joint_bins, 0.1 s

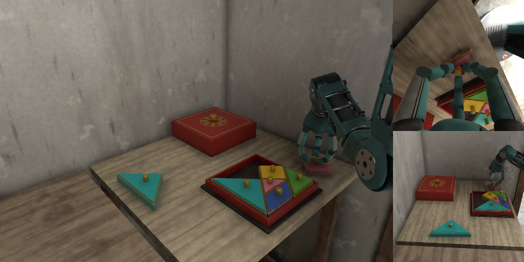R joints 13 -6 115 -18 -73 -152, 386 -103 49, 1 0 -100, -75 66 0, 22, tips 0 -19 152, 16 9 153, -17 10 152. Torso joints 715. Base. Camera -234 416 489, 88 -23 -42, -27 -96 -3

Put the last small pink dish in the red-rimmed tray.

128 128 128 128 128 128 22 128 128 128 127 127 128 128 128 128 128 128 128 128
